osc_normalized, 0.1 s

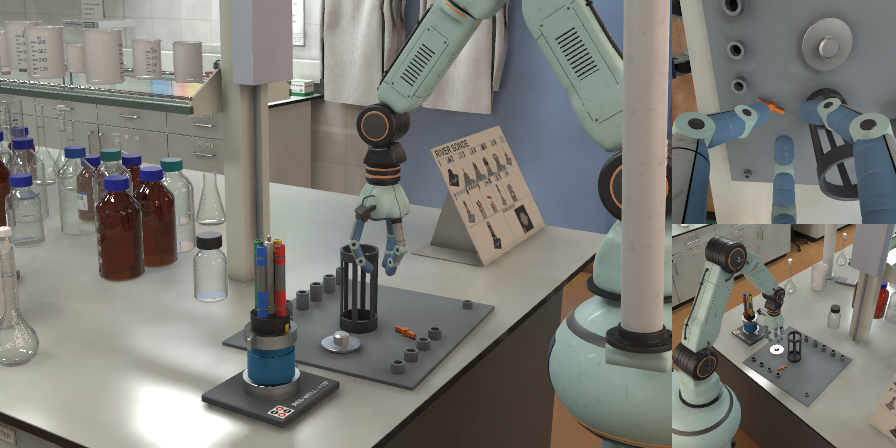R 409 45 963, -1 0 -100, 93 -37 -1, 28, tips 0 -22 146, 19 11 147, -19 11 147. Base. Camera -303 1311 1446, 52 -81 -27, -84 -54 1

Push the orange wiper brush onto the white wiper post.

[-0.014, -0.051, -0.048, 0.001, 0.001, 0.104, 0.60, 0.000, 0.000, 0.000, 0.000, 0.000, 0.000, 0.000, 0.000, 0.000, 0.000, 0.000, 0.000]
